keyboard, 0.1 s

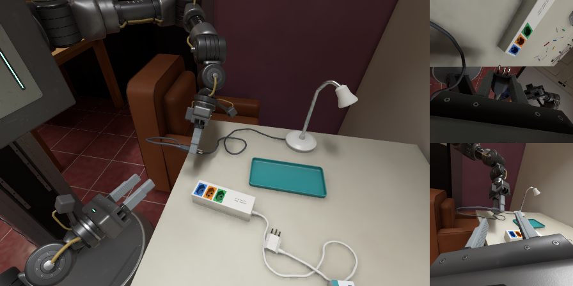R -178 419 325, 60 -8 80, 71 -42 -57, 58. L -68 456 474, -26 75 -61, 3 -62 -78, 34. Camera 569, -1 67 74, 100 2 0

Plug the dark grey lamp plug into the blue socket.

L> a1 r3 s3 q3 j3 x10
